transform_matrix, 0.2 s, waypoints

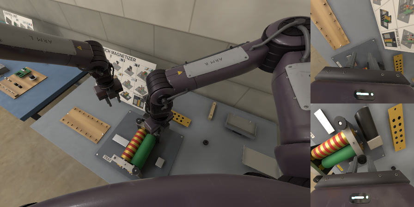R 360 -51 980, 0 0 -100, 53 -85 1, 26. L 528 150 1002, 1 0 -100, 43 -90 0, 36. Base. Camera 129 -8 1510, 58 -7 -81, -12 -99 0
right matrix: 0.845 0.534 0.002 0.360 0.534 -0.845 -0.005 -0.051 0.000 0.005 -1.000 0.980; gripper: 0.026
left matrix: 0.903 0.429 0.005 0.528 0.429 -0.903 0.004 0.150 0.006 -0.001 -1.000 1.002; gripper: 0.036
base: 0.000 0.000 0.000

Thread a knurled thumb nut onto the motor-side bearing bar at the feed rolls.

right matrix: 0.944 0.330 0.000 0.361 0.330 -0.944 -0.005 -0.052 -0.001 0.005 -1.000 0.980; gripper: 0.016
left matrix: 0.908 0.418 0.000 0.528 0.418 -0.908 -0.001 0.149 -0.001 0.001 -1.000 1.002
base: 0.000 0.000 0.001
